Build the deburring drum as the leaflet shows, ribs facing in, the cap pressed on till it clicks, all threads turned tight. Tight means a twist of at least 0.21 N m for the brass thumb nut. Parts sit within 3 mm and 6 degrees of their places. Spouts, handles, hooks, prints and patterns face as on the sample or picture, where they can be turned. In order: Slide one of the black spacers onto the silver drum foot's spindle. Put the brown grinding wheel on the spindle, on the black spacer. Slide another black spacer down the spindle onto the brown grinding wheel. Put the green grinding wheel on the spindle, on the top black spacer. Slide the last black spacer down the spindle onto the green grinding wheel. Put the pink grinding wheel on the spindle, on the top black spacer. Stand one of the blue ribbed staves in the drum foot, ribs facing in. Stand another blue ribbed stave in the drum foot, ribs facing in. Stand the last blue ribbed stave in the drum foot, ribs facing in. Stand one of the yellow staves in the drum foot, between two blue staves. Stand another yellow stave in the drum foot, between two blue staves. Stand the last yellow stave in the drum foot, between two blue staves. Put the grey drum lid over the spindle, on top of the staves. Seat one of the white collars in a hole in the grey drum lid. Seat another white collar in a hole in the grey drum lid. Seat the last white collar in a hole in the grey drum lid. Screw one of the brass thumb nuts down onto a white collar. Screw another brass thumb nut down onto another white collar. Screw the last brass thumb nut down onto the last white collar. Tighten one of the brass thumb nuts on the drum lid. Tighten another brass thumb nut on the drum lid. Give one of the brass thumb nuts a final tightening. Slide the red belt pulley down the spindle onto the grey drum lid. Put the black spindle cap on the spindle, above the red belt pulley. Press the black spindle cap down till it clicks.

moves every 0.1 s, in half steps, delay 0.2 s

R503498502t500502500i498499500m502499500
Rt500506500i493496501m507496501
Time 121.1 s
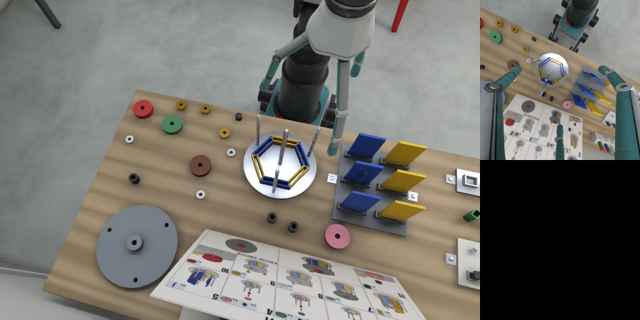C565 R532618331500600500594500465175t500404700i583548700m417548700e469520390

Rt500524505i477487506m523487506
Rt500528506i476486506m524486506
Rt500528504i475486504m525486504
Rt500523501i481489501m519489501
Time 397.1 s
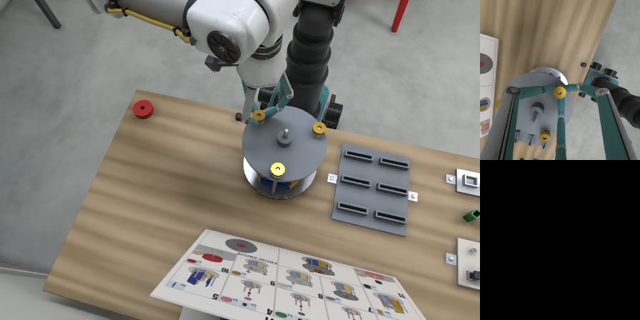C565 R508648343500600500548500588020t500482698i514509699m488510699e430584384

Rt501514496i480494493m511478492
hold
R503498500499494502500t501508498i490496497m508490497
R503498500499484502500t500501500i499500500m501499500
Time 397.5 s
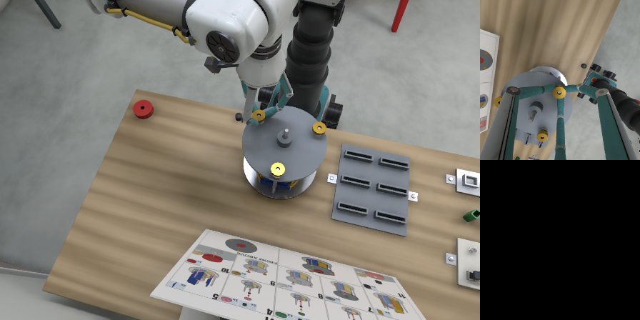C565 R508648343500600500542500591020t500482699i512509699m486509699e430585384

R504498498499474502500t500499500i501501500m499500500
R504498498500468500500t500498500i501501500m498500500
R503498500500450500500t500498500i501500500m498500500
R503498500500418500500t500498500i501500500m498501500
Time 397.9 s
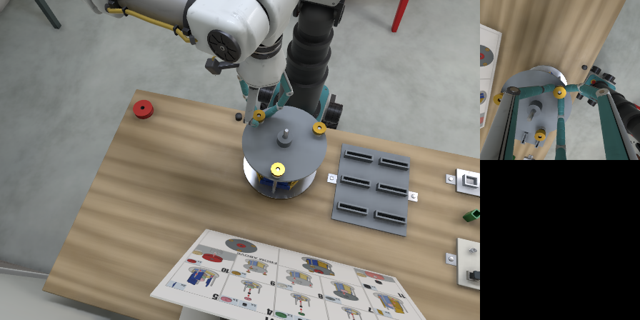C565 R508648343499600500536500593024t500481699i514511699m486511700e430585383

R503498500502386501500t500500499i501499499
R503498500502366501500t500501500
R503498500502358501500
R503498502500356500500e496500505
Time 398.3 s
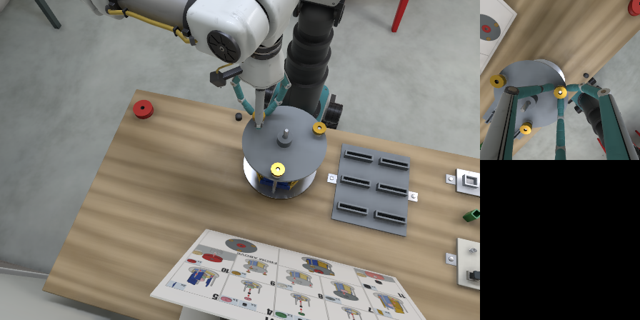C565 R508648343500600500498500600028t500479699i516512699m483512700e430586383

R503496502500356500500
R503496502500356500500
R503498502499356502500t500499500i502501501m498500500
R502498501500356500500
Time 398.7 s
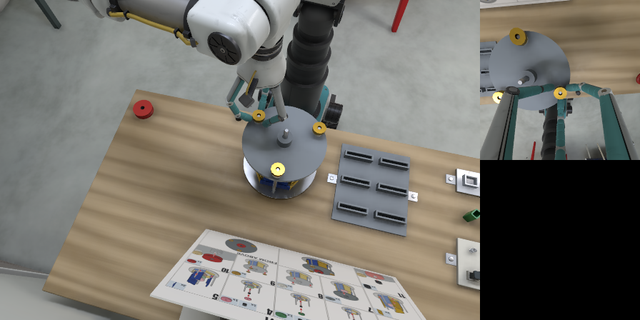C565 R508648343499600500427499569028t500480699i516511699m483512700e431586383

R502498501500356500500t500499500
R502498501500356500500t500499500i502500500
R502498501499376502500
R502498501499418502500t500499501i501499500
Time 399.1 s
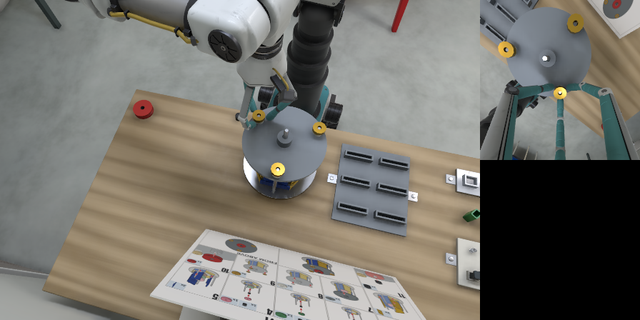C565 R508647343500600500400500496030t500479699i518512699m481512700e430587383

hold
R503498502500486500500t500499500
Rm499500500
hold
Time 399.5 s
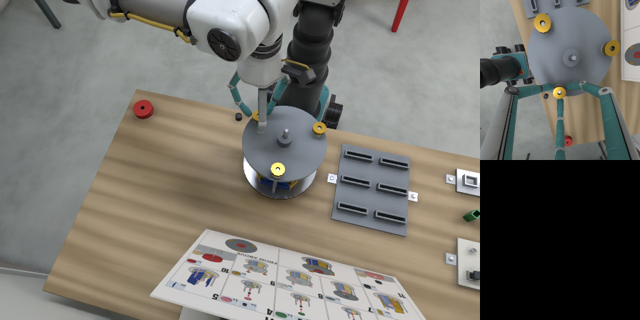C565 R508647343500600499417499444032t500478700i520511699m481512700e430588383

R503498500t500502500i498499500m503498499
R503498500500502500500t500505500i496497500m505496499
R503498500500506500500i496497500
R502498501500512500500t500505500i496498500m504498500
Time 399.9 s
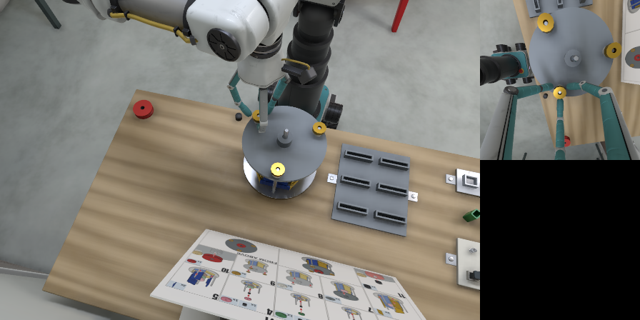C565 R508647343500600499418499443031t500478699i519511699m481512700e430588383

R503498502500520500500t500499500i496498500m499500500
R503498502500538500500t500503499i495498499m504497499
R503500502500554500500t500510497i488494496m512492496
R503500502500568500500t500512496i485492494m515491494e498492503
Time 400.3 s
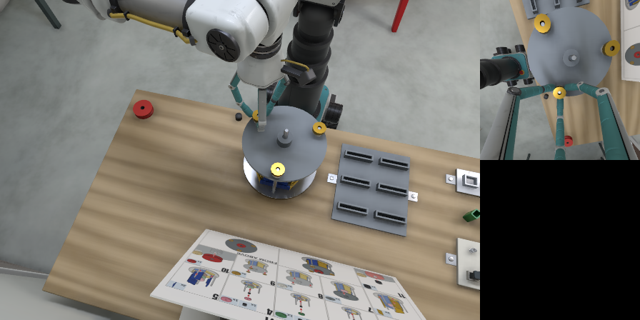C565 R508647343500600499415499447024t500481700i516509700m484510700e430588383

R502498501500574500500m513490495
R502498501500576500500i483493494m512487495
R503498500500576500500t500512496i480494493m512484494
R503498500500578500500t500515495i476495491m511482493
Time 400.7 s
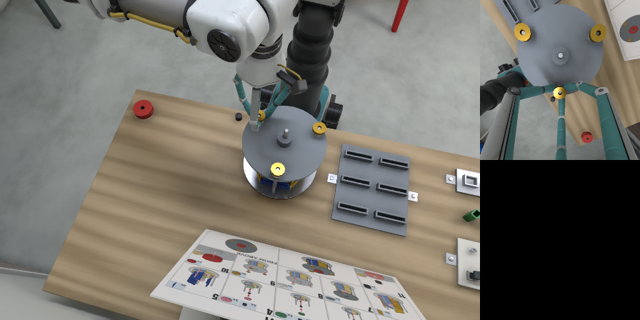C565 R508648343500600499403500478021t500483699i516506699m488512699e430587383

R503498500500576500500t500516495i474497491m510480493
R502498501500564500500i476498492m510478493
R504496505500548500500i479501493m511475492
R504496505500534500500i478504494m509472492
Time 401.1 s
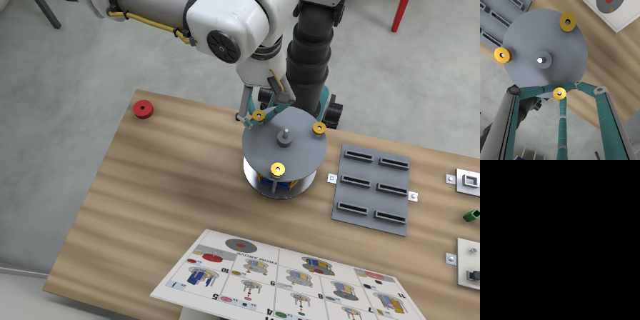C565 R507648342499600500402500520020t500483699i514502698m489515699e430587383

R504496505500528500500i478506494
R505496504500526500500
R506496505500526500500t501516495i478508494
R506496505500526500500
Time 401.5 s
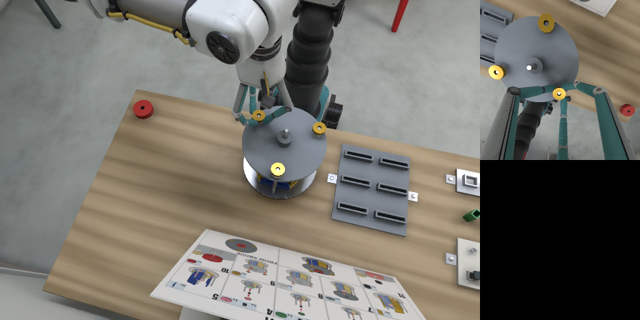C565 R507648342499600500409500542019t500483699i514501698m491515698e430587383

R506496505500526500500
R506496505500526500500
R506498505500526500500
R506498505500526500500
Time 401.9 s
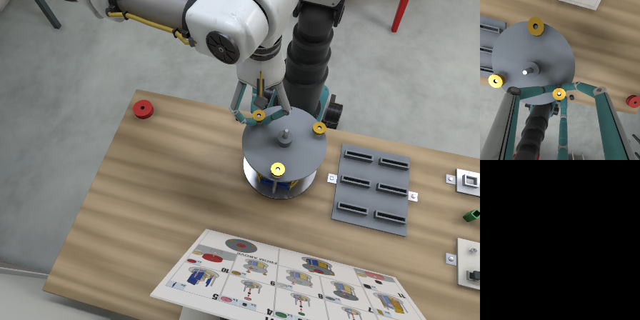C565 R507648342499600500416500555019t500483699i513502698m491516698e430587383

R503498502500500500500
hold
Rt501515495i477506494
hold
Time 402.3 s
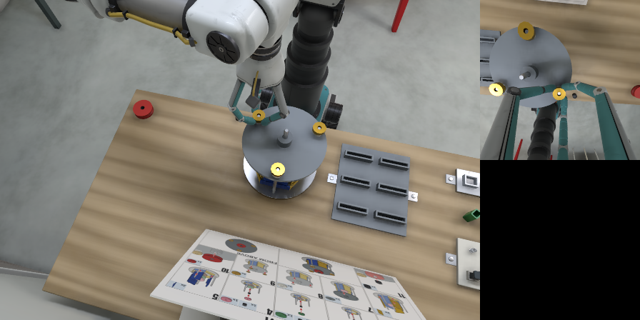C565 R507648342499600499423500564019t500483699i513502698m491516698e430587383

hold
R505498504500498500500t501515495i480502494m510475492
R505496504500484500500t500507498i491501498m506490497
R505496504500470500500t500499500i500501500m500500501
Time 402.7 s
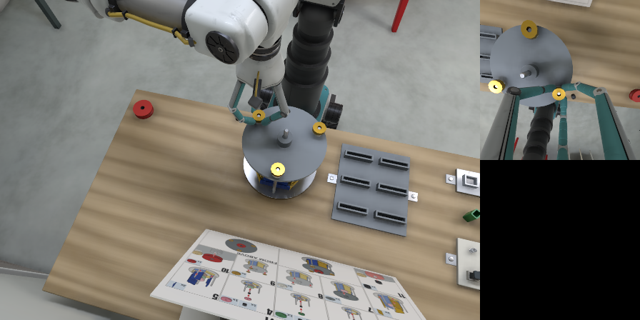C565 R507648342499600499420500560019t500483699i512503698m490515699e430587383

R505496504500458500500i501501500m499500500
R503494502500454500500t500498500m498500500
R503482502500464500500t500498500i500501500
R504466498500474500500t500497500i501502500m497501500
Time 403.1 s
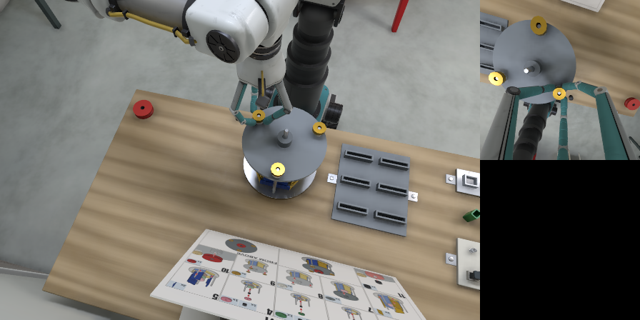C565 R507647342499600499412500547023t500481699i515504699m489517699e430587383

R507446487500468500500t500494500i507507500m493500500
R510436475500450500500t500496500i507507500m492498500
R516448455500420500500i504505500m494497500
R521468441502392501500m497497500
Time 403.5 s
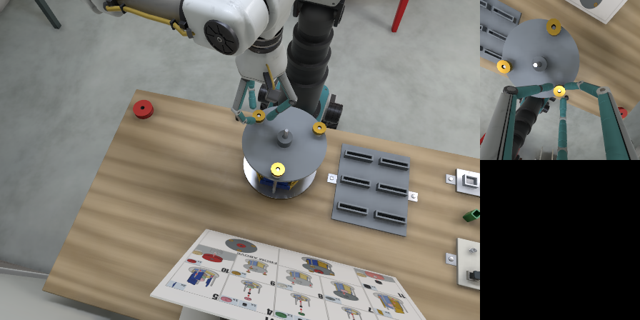C565 R508642342500600499405500530033t500476699i520509699m483517699e431585383

R523486430502374501500
R527494426499364502500m499499500
R525496424499360502500
R525498424499360502500i500501500
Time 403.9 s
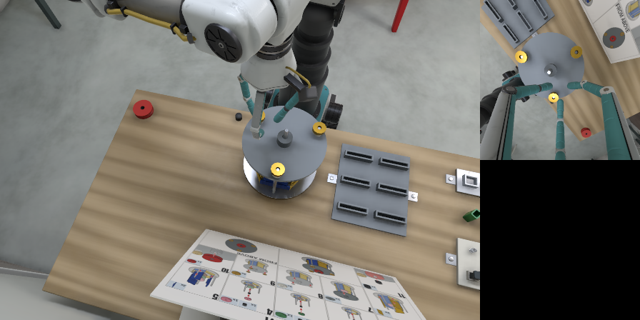C565 R510637332500600500404500472037t500475699i522512699m479513699e436583378

R525500424500360500500
R524508429500366500500
R522530439500386500500
R517550456499412502500
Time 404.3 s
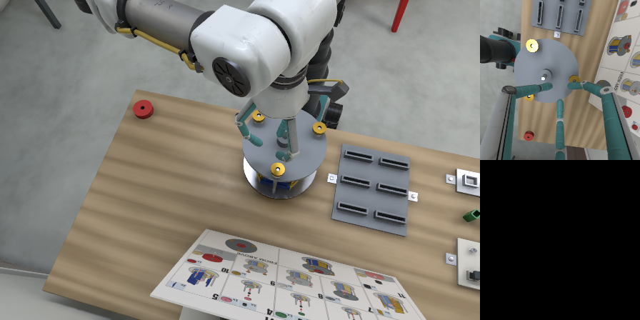C565 R514637320500600500451500413037t500475699i522513699m478513699e444583371

R512556474499444502500
R505548486497470500500
R504530495
hold
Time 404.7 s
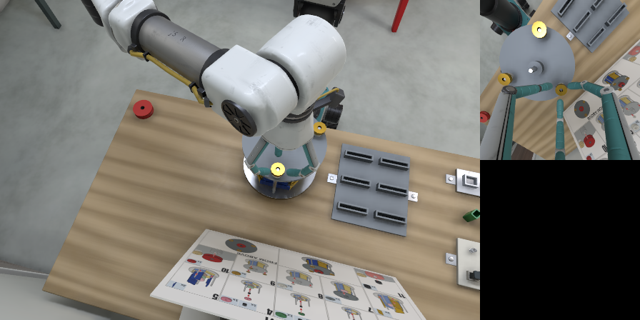C565 R516644312500600501496501400037t500475699i522513699m478513699e449586367

hold
R503498502
hold
hold
R503498502500504500500t500503500i497498500m503498500
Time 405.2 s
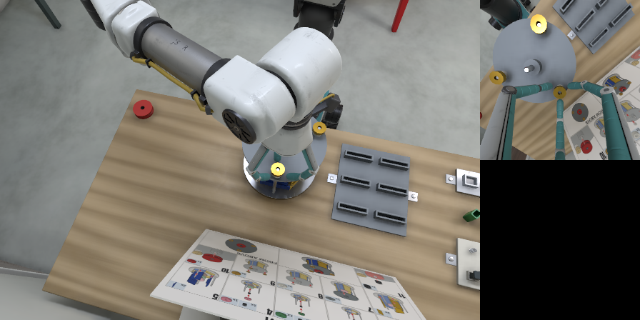C565 R516647312500600500499500400037t500475699i522513699m478513699e449588367

R503498502500506500500
R502498501500512500500t500503501i497498501m503498501
R502498501500524500500t500503501i497498501m503498501
R503498500500556500500t500504500i496498500m504497500
R503498500500590500500t500505500i495497500m505497500
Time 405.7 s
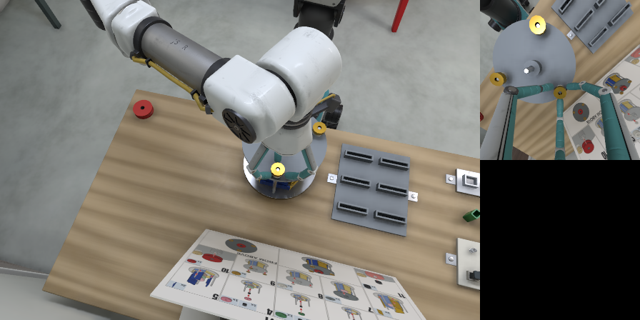C565 R516647312500600500497500400031t500478699i519511699m481511699e448588367

R502498501500616500500t500505500i495497500m501499500e500496500
R503498502500628500500t500502499i497498499m504497498
R503498502500632500500t500508497i490494496m511492496
R502498501500632500500t500511496i485492494m514489494
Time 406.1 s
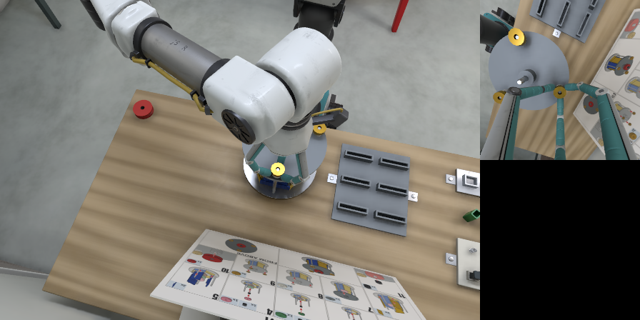C565 R516647312500600500457500410024t500482700i516509700m484510700e449588367

R503498502500632500500
R503498502500632500500
R504498501500634500500m512489495
R504498501500634500500
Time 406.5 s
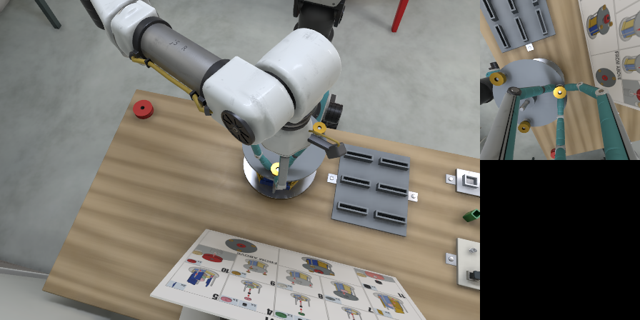C565 R516647312500600500408500461021t500483699i515508700m486510699e449588367

R504498501500634500500
R504498501499630502500
R503498500499614502500t500512496i484493494m513486494
R503498500499596502500t500513495i481493492m514485493
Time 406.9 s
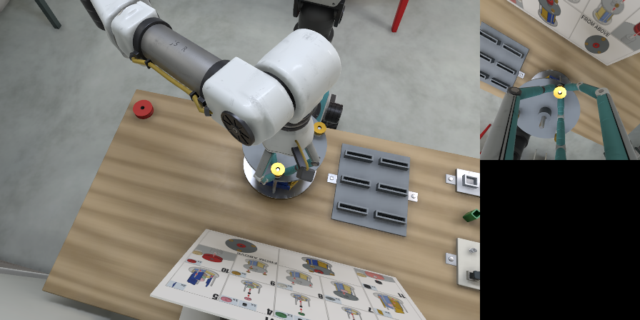C565 R516648312500600501406500534022t500483699i515508700m486511699e449588367

R502498501498584499500t500515495i478492491m516483492
R500498500498578499500t500514496i477492492m516485493
R499496502500576500500i477493492
R500496500500574500500i476494492m515485493
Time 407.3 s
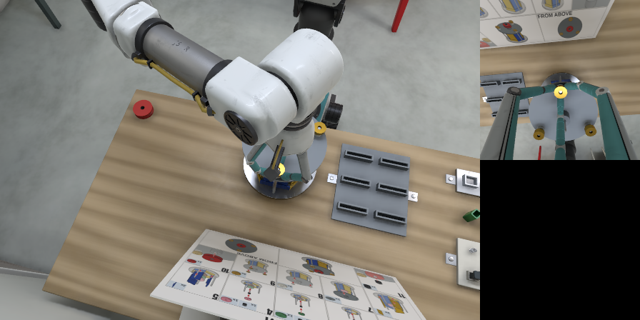C565 R517648312500600500440500580021t500484698i517507699m487509699e449589367

R500498500500574500500
R499498502500572500500t500514495i475496492m513485493
R500498503500560500500
R503498502500544500500i476499492m514481492
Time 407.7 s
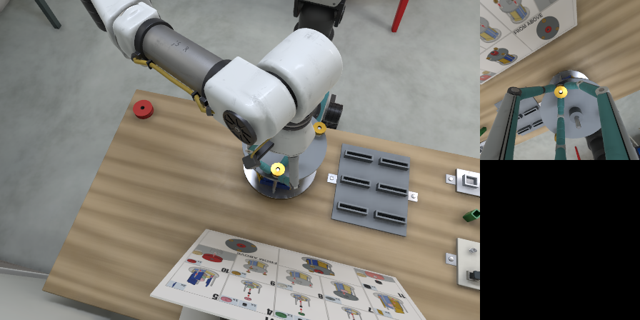C565 R517648312500600500477500597021t500484699i518506699m488510699e449589367

R503496502500532500500i476502492m514479492
R503496502500526500500i475504493m512478493
R503496502500526500500m512477493
R505498504500526500500i475505493m512476492
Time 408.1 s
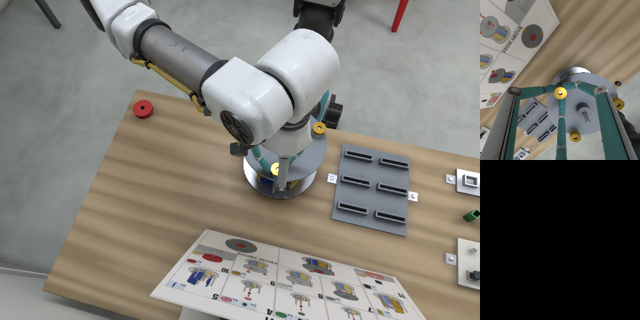C565 R516648311500600500505500600020t500484698i516502699m488512699e448589367

R505498504500526500500
R505498504500524500500
R505496504502524501500
R505496504502526501500
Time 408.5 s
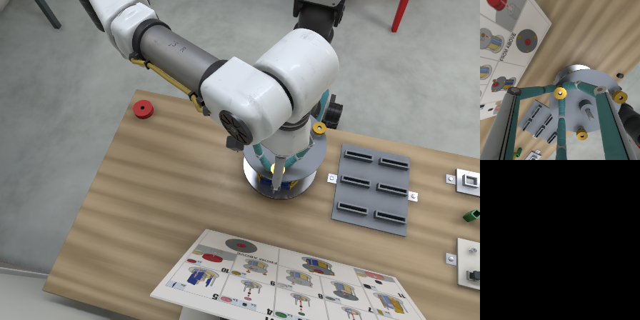C565 R516648312500600500519500598020t500484698i516503699m487512699e448589367

R506496502500526500500
R506496502499526502500
R505496504499526502500
R503498502500496500500
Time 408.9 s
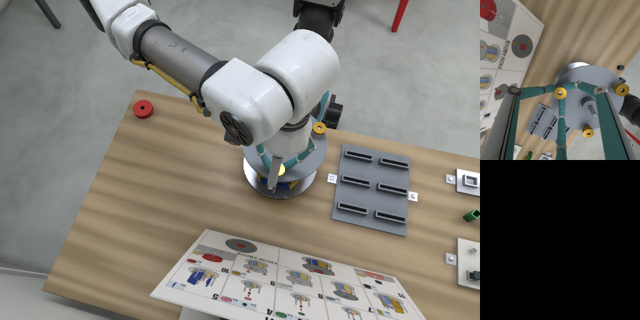C565 R516648312500600500532500595020t500484698i516502699m487512699e449589367

hold
hold
hold
hold
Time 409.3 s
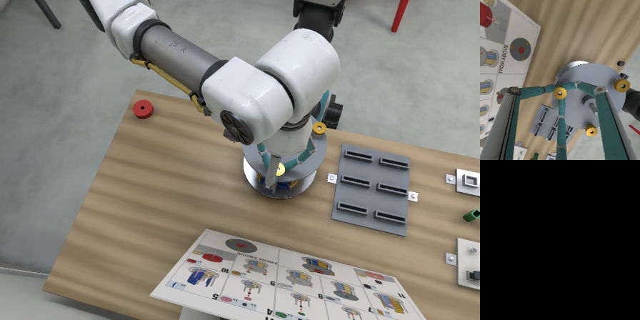C565 R516648312500600500535500594020t500484698i515502699m487512699e448589367

R504496501500484500500t501508497i487498496m511488495
R504496501500470500500t500502499i496501499m502496499
R504496501500456500500t500499500i500501500m499500500
R503492502500454500500t500499500i501501500m498500500
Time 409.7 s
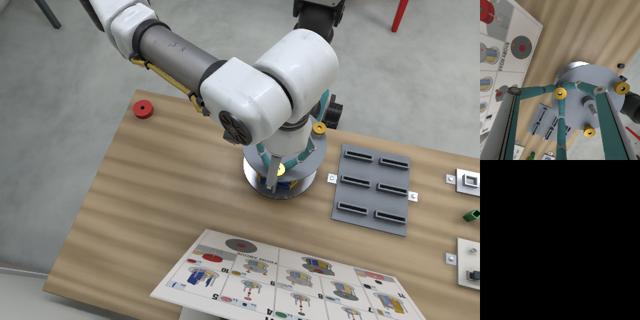C565 R516648312500600500532500595020t500484698i516502699m487512699e448589367

R503482502499466502500t500498500i501501500m498501500
R501468506499480502500t500498500i501501500m498501500
R498444520499486502500t500494500i505505500m495502500e489460509
R491426543500482500500t500494501i504507500m495500500e475442521
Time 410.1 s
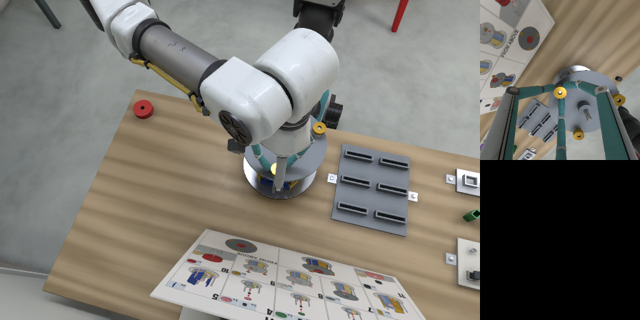C565 R516647312501600500509500600025t500481699i518503699m485513700e449589367

R482426576500470500500i503507500m496499500e456440537
R473444606502458501500m498499500e437442556
R469478625502450501500i500502500e424468568
R466510629502450501500
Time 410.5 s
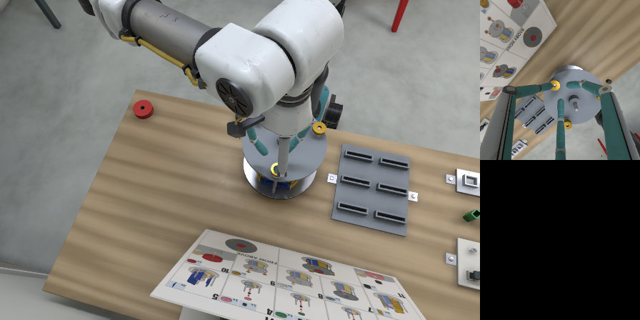C565 R515637317500600500499500600037t500475699i522510699m479514700e445581370

R474546612502458501500
R481570585502468501500
R490570552502480501500
R497556525
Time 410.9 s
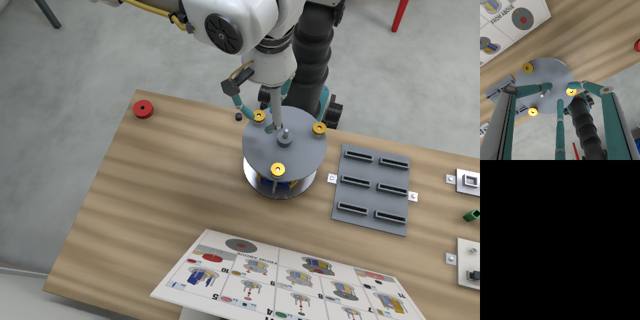C565 R509636336500600499472501596038t500475699i522512699m479513700e434578380

R501532508
hold
hold
hold
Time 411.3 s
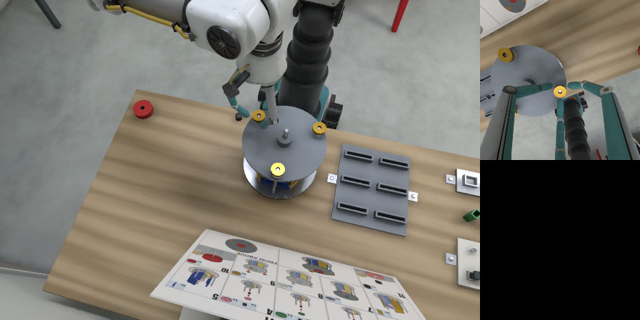C565 R508647343499600500464500593038t500475699i522512699m479513700e430584383

Rm499499500
hold
Rt500505500i496498500m505497500
R502498501500504500500
R502500501500510500500t500505500i496498500m505497500
R502500501500516500500t500505500i496498500m505497500
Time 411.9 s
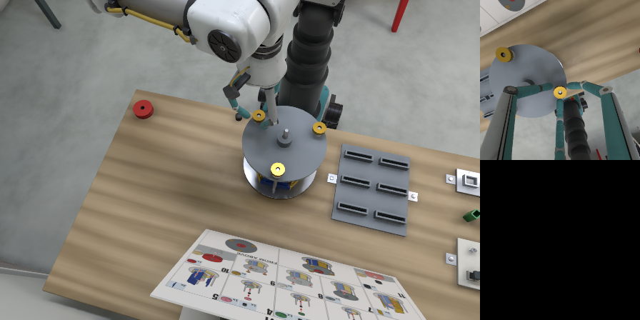C565 R508647343499600500464500593032t500478699i520511699m481511700e430584383

R502500501500526500500t500505500i496498500m505497500
R502498501500538500500t500499500i496498500m501500500
R502498501500548500500t500503499i496498499m505496498
R502500501500552500500t500510497i489495496m512491495
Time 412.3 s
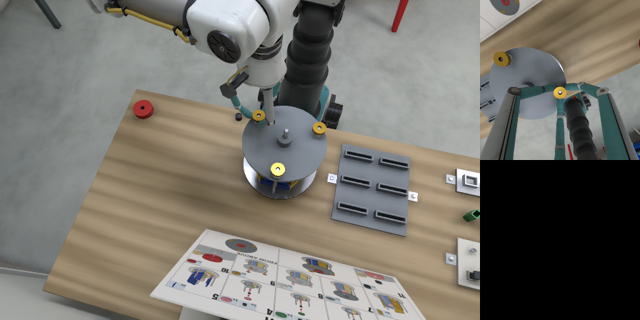C565 R508647343500600500473500596024t500482700i517509700m485510700e430584383

R504500501500554500500t500512496i486494495m515490494
R504498501500554500500
R503498502500556500500t500511496i483495494m515487493
R502498501500556500500t500513496i480495493m515484493e496492505
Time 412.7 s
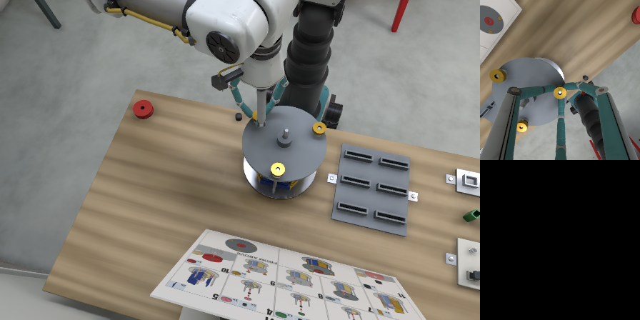C565 R508648343500600500502500600022t500484699i517506699m487512699e430584384

R502498501500556500500t500514495i477495492m515482492
R502498501499556502500m514482493
R502498501499556502500
R502498501500556500500i477496493m514481493
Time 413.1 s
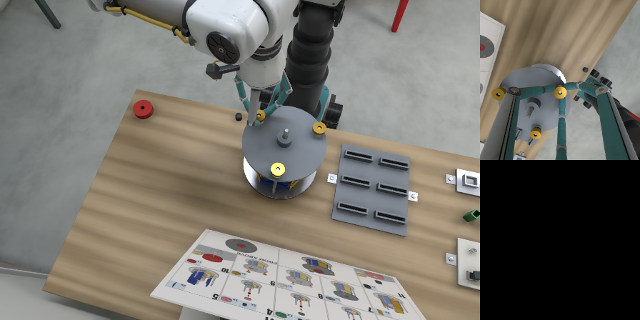C565 R508648343500600500532500595021t500484699i517506699m489512699e430583384

R502498501500556500500m513480493
R502498501500556500500
R502498501500550500500i476498492m510477493
R502498501500538500500
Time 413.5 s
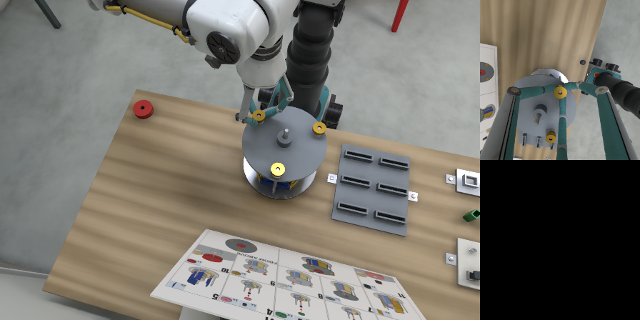C565 R508648343500600500559500581021t500483699i517505699m490514699e430583384

R504496501500528500500t501515495i477501493m508473493
R504496498500522500500i479503494m510473492
R504496498499520502500
R504496498497520500500t501515495i479505494
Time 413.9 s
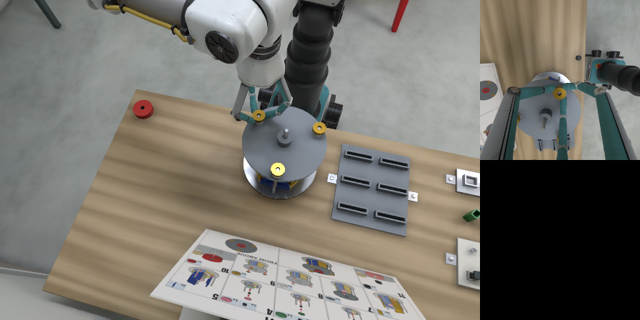C565 R507648343500600501575500567020t500483699i514503698m490515699e430582384

R504498498497518500500
R505498496498518499500
R505498496500520500500
R505496496500520500500
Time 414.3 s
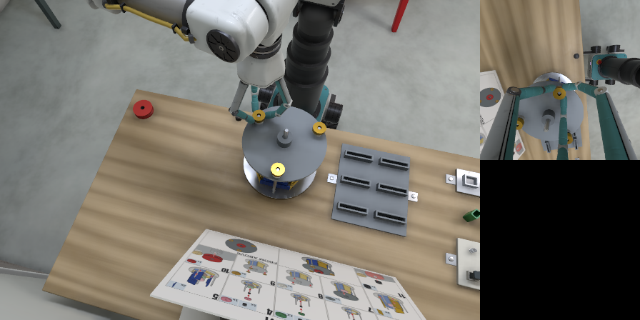C565 R507648343499600500581500559020t500483698i514504698m491515699e430582384

R505496496500520500500
R505496496500520500500
R503498500500498500500
hold
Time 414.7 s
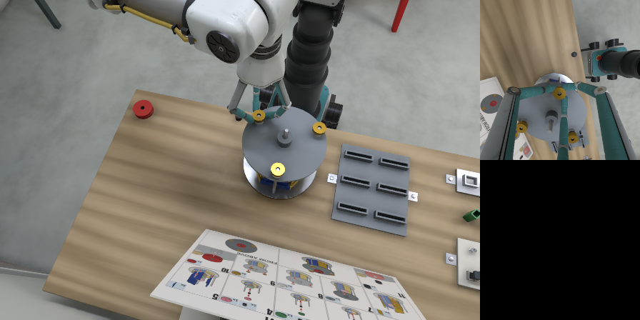C565 R507648343500600501587500550020t500483698i514503698m492516699e430582384

hold
hold
hold
R503498500500486500500t501513496i483503495m507476494
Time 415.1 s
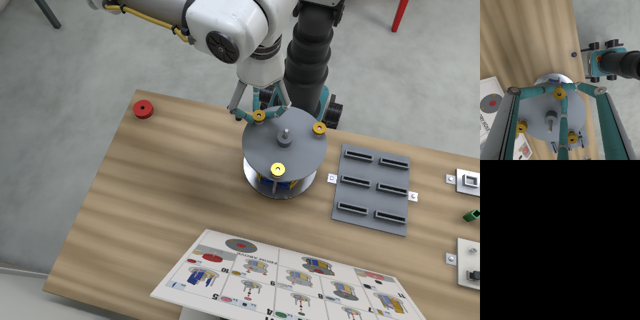C565 R507648344500600501586500552019t500483698i514503698m492516699e430582384

R503496500500470500500t500505498i493502498m504492498
R503496500500456500500t500499500i501500500m499500500
R504492501499454502500t500499500i501501500m499500500
R504480501499466502500t500498500i501501500m499500500
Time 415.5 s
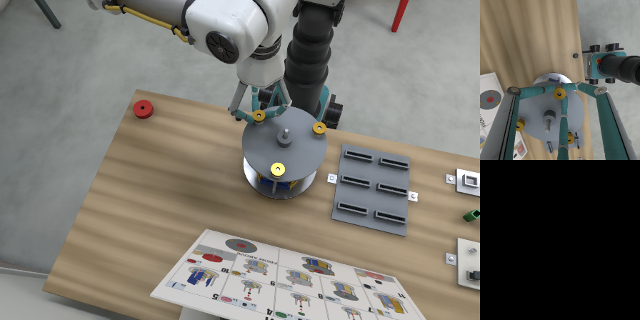C565 R507648344500600501580500559021t500483698i514504698m491517699e430582384

R500464503t500498500i501501500m499500500
R484442508500494500500t500496500i504502500m496502500
R463432517500502500500t500490501i509507501m487502500
R425450529500508500500t500485501i513510501m483502500
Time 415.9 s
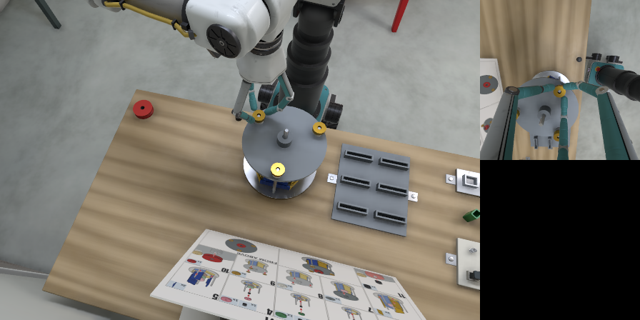C565 R507644343499600500569500573026t500480699i517505698m489517699e430582384

R392484543500512500500t500483501i515512501m481503500
R367528552500514500500
R356556556500516500500t500496500m493501500e417536650
R353574557500516500500
